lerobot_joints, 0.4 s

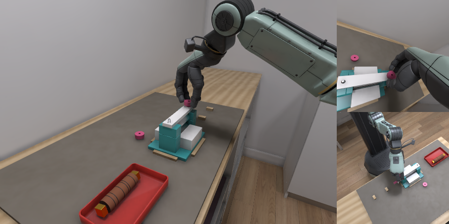R joints 6 26 91 -19 -85 28, 716 -115 127, -1 -1 -100, 79 -61 0, 32, tips 19 30 148, 30 81 149, 8 81 149, -13 49 72. Torso joints 691. Camera 522 415 334, 41 -82 -41, -89 -46 2
{"j1.pos": 5.8, "j2.pos": 25.6, "j3.pos": 91.5, "j4.pos": -18.9, "j5.pos": -85.1, "j6.pos": 27.7, "grip.pos": 28, "thumb_x.pos": 18.6, "thumb_y.pos": 30.3, "thumb_z.pos": 148.0, "index_x.pos": 30.4, "index_y.pos": 81.2, "index_z.pos": 149.5, "middle_x.pos": 8.3, "middle_y.pos": 81.2, "middle_z.pos": 149.0, "ring_x.pos": -13.3, "ring_y.pos": 49.2, "ring_z.pos": 72.3, "t1.pos": 691.2}

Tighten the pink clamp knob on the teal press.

{"j1.pos": 13.6, "j2.pos": 25.1, "j3.pos": 92.1, "j4.pos": 5.3, "j5.pos": -80.7, "j6.pos": -8.0, "grip.pos": 30, "thumb_x.pos": 19.6, "thumb_y.pos": 29.3, "thumb_z.pos": 149.0, "index_x.pos": 30.3, "index_y.pos": 82.7, "index_z.pos": 150.5, "middle_x.pos": 8.3, "middle_y.pos": 82.8, "middle_z.pos": 150.0, "ring_x.pos": -13.3, "ring_y.pos": 48.2, "ring_z.pos": 78.3, "t1.pos": 691.2}
